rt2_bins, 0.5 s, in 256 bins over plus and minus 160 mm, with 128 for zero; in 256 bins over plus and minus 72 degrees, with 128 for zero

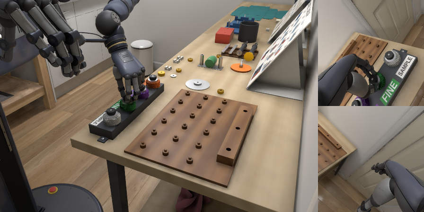R 440 -278 332, 0 0 -100, 100 0 0, 96, tips 15 -12 123, 21 106 124, 4 106 125, -13 107 122, -28 104 102. L 411 82 74, 0 0 -100, -81 59 1, 20, tips 16 -27 124, 24 -63 125, 6 -63 125, -10 -40 66, -21 -39 59. Base. Camera 703 -587 472, -24 83 -51, 96 27 -1

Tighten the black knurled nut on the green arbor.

0 128 128 128 128 128 128 0 128 128 128 128 128 128 128 128 128 128 128 128 128 128 128 127 128 128 128 128 67 249 129 113 121 127 137 125 128 137 124 128 128 124 129 127 124 128 128 128
